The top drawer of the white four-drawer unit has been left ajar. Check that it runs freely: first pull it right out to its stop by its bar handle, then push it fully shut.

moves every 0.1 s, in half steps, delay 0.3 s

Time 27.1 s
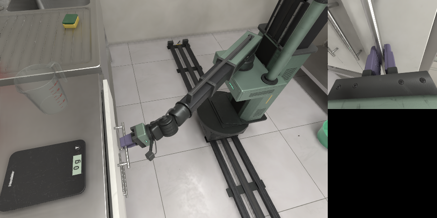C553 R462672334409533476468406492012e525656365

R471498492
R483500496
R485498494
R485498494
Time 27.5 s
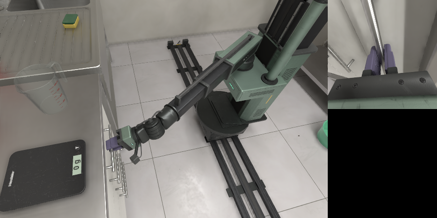C553 R450672331409532476468405492012e513656362

hold
hold
R491498496502504501510
R497498498502504501526
R498498499
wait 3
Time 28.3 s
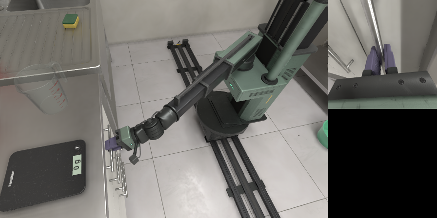C553 R450672331409533476468405492012e512656361

hold
R498500499
hold
R506500502
R530500506
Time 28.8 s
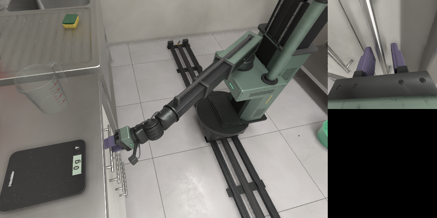C553 R450672331408532477469405492038e512656361

R557500513500500500540
R583500521500500500540
R599500526500500500540
R606500526500500500540
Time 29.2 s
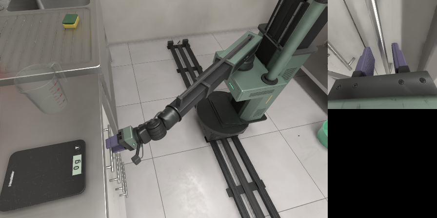C553 R455672332408532478469405492038e514656361

R599502526500500500540
R581500520500500500529
R558500514
R529502508
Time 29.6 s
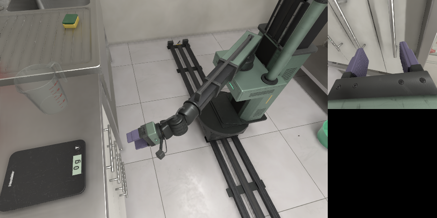C553 R476672337408532477469405492072e534656367

hold
hold
R500500500
hold
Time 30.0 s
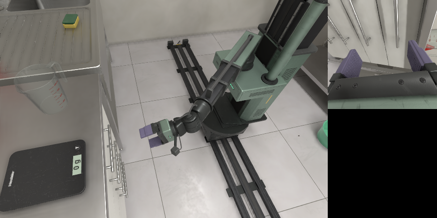C553 R487672340408532477469405492094e546656371

hold
hold
hold
hold
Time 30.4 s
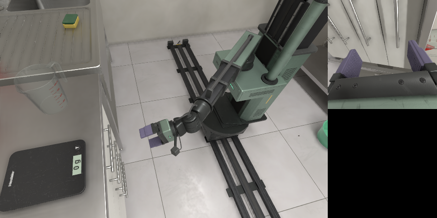C553 R487672340408532477469405492094e546656371

hold
hold
hold
hold
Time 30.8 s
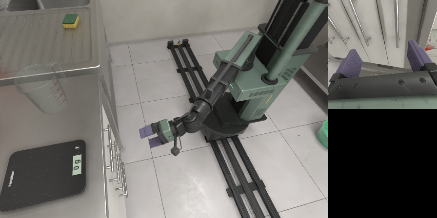C553 R487672340408532477469405492094e546656371

done
